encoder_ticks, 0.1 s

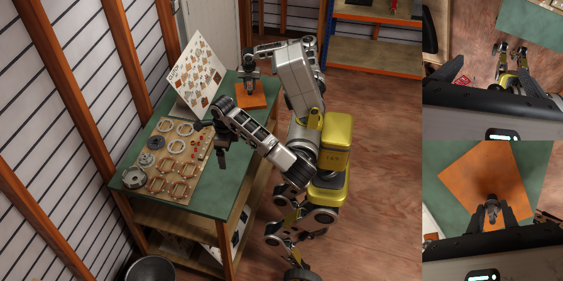R joints 112 84 -122 97 91 -81 99, 381 -475 78, -1 0 -100, -100 -6 1, 33. L joints 7 142 28 95 -31 109 -154, 283 288 466, 0 0 -100, 0 -100 0, 110. Torso joints 371. Base. Camera -4 1121 1527, 25 -62 -75, -96 -27 -10
3327,3000,665,3149,3089,1129,3172,33,2126,3668,2364,3127,1700,3284,298,110,371,0,0,2048

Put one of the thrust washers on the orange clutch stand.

3319,2998,662,3148,3087,1140,3173,1,2126,3668,2364,3127,1700,3284,298,110,371,0,0,2048
